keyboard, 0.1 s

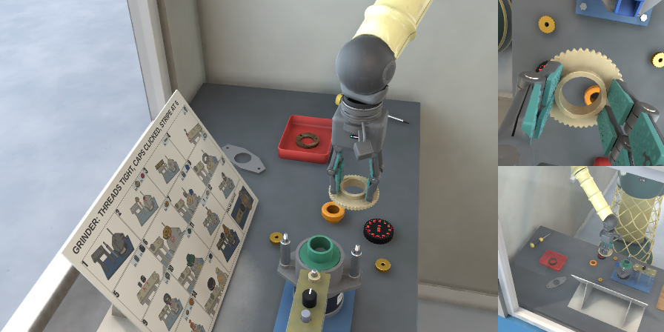R 158 605 694, 1 100 0, -93 1 38, 49. Base. Camera 760, -3 63 78, 100 5 0

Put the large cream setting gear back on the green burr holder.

> a10 r10 s19 q1 x9
